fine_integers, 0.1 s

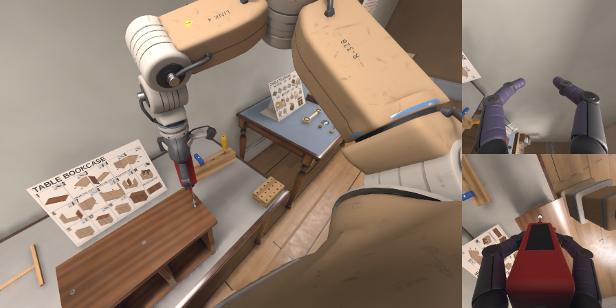R 390 -161 442, 0 -1 -100, -91 43 -1, 34, tips 0 -24 145, 0 27 146. L 511 133 722, 97 -24 -1, 1 2 100, 47, tips 0 32 146, 0 -31 146. Base. Head -40 44. Camera 78 -52 821, 55 -46 -70, -64 -77 0
38983,-16141,44213,16835,-26513,106,3437,0,-2380,14490,0,2717,14559,51088,13294,72242,13099,10469,10124,4662,0,3205,14623,0,-3117,14646,0,0,0,-6986,7676

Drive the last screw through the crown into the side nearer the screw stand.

38928,-16289,43761,16692,-26589,151,1980,0,1544,12258,0,-2853,10852,51112,13279,72233,13109,10470,10131,4644,0,3239,14627,0,-3139,14648,3,2,-1,-6970,7676
